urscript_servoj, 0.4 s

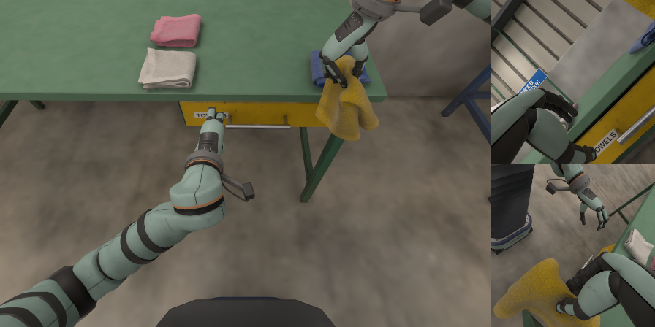R joints 94 58 -59 88 137 -113 -2, 555 -183 955, 0 -42 -91, 0 91 -42, 7, tips 12 22 105, 18 41 105, 4 42 106. L joints 33 19 -43 124 -9 -92 81, 523 58 840, 64 0 -77, -77 0 -64, 48, tips 12 -9 104, 18 -70 105, 4 -70 105. Torso joints 157. Base. Head 0 45. Camera 200 -1 1252, 51 0 -86, 0 -100 0
servoj([1.6406, 1.0113, -1.0246, 1.5281, 2.3918, -1.9668, -0.0310]) # right
rq_move(234) # right
set_thumb([0.012, 0.022, 0.105]) # right
set_index([0.018, 0.041, 0.105]) # right
set_middle([0.004, 0.042, 0.106]) # right
servoj([0.5712, 0.3280, -0.7448, 2.1683, -0.1490, -1.6055, 1.4163]) # left
rq_move(103) # left
set_thumb([0.012, -0.009, 0.104]) # left
set_index([0.018, -0.070, 0.105]) # left
set_middle([0.004, -0.070, 0.105]) # left
set_torso([0.157])
set_base([0.000, 0.000, 0.0000])
set_head([0.0001, 0.7841])

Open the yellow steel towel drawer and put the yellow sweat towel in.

servoj([1.6351, 1.0044, -1.0263, 1.5208, 2.3893, -1.9672, -0.0341]) # right
rq_move(255) # right
set_thumb([0.016, 0.059, 0.089]) # right
set_index([0.015, 0.021, 0.095]) # right
set_middle([0.005, 0.030, 0.099]) # right
servoj([0.5680, 0.3309, -0.7493, 2.1581, -0.1561, -1.5962, 1.4234]) # left
set_thumb([0.013, -0.009, 0.104]) # left
set_index([0.018, -0.069, 0.105]) # left
set_torso([0.158])
set_base([0.000, 0.000, -0.0001])
set_head([0.0001, 0.7869])
